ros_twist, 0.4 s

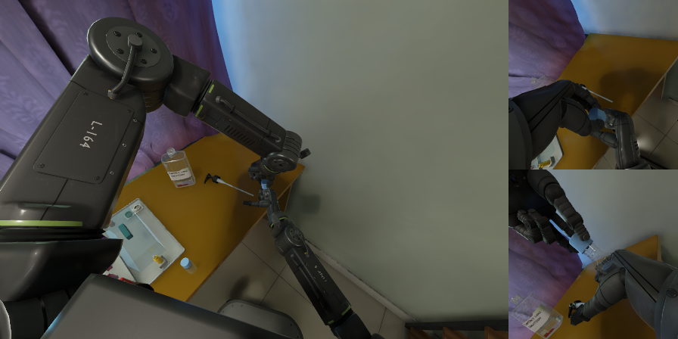R 478 114 868, 26 96 -7, 97 -25 5, 29, tips 13 -12 103, 17 31 56, 5 30 55, -9 27 50, -20 33 46. L 476 72 936, -13 -12 -99, -64 -75 17, 16, tips 12 -24 104, 20 -52 105, 5 -53 105, -9 -36 47, -18 -35 43. Base. Head 14 49. Camera 129 20 1397, 64 16 -75, 25 -97 0

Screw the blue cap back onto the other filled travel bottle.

right_twist: {linear: {x: 0.000, y: 0.000, z: 0.000}, angular: {x: 0.00, y: 0.00, z: 0.00}}
right_gripper: {position: 0.034}
right_thumb: {thumb_x: 0.000, thumb_y: 0.000, thumb_z: 0.000}
right_index: {index_x: 0.000, index_y: 0.000, index_z: 0.000}
right_middle: {middle_x: 0.000, middle_y: 0.000, middle_z: 0.000}
right_ring: {ring_x: 0.000, ring_y: 0.000, ring_z: 0.000}
right_little: {little_x: 0.000, little_y: 0.000, little_z: 0.000}
left_twist: {linear: {x: -0.003, y: -0.003, z: 0.006}, angular: {x: 0.00, y: 0.00, z: 0.00}}
left_gripper: {position: 0.001}
left_thumb: {thumb_x: 0.000, thumb_y: 0.000, thumb_z: 0.000}
left_index: {index_x: 0.000, index_y: 0.000, index_z: 0.000}
left_middle: {middle_x: 0.000, middle_y: 0.000, middle_z: 0.000}
left_ring: {ring_x: 0.000, ring_y: 0.000, ring_z: 0.000}
left_little: {little_x: 0.000, little_y: 0.000, little_z: 0.000}
cmd_vel: {linear: {x: 0.000, y: 0.000}, angular: {z: 0.000}}
head: {pan: 0.00, tilt: 0.00}
